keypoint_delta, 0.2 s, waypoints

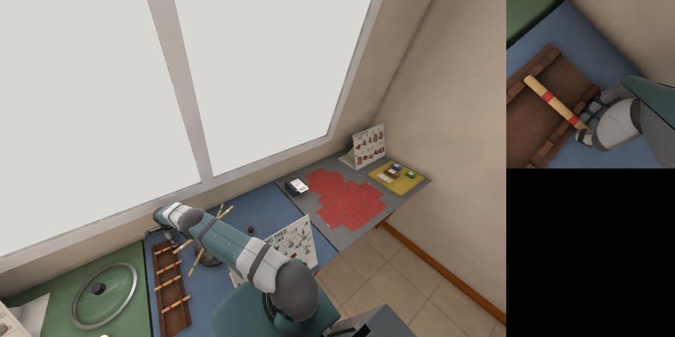R -434 941 414, 29 80 -53, -39 60 70, 9, tips 16 34 125, 24 58 125, 6 58 126. Base. Camera 966, 0 67 74, 100 0 0

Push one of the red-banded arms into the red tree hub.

R501495499496506506503495494t501513496i499496498m500497497 B500500500
